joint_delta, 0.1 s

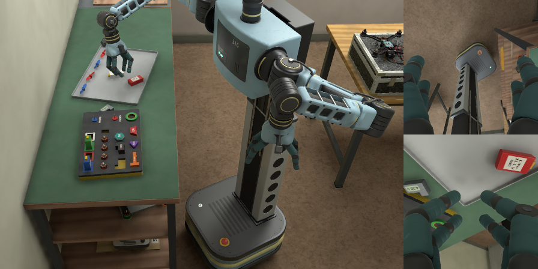R joints 93 90 -109 102 -78 76 -10, 371 -417 969, -8 25 -96, -95 -32 -1, 24, tips 19 -20 132, 19 20 131, -19 20 131, -19 -20 132. L joints 98 118 -68 135 -71 113 -17, 234 421 1174, 0 0 -100, 80 -60 0, 112, tips 19 66 131, 19 -66 131, -19 -66 131, -19 66 131. Torso joints 785. Base. Camera 821 1028 2046, -36 -62 -70, -88 48 3

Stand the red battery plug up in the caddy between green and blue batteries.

R498624427557519443486501t500500500i500500500m500500500r500500500 L499498499499499499501500 B500500500
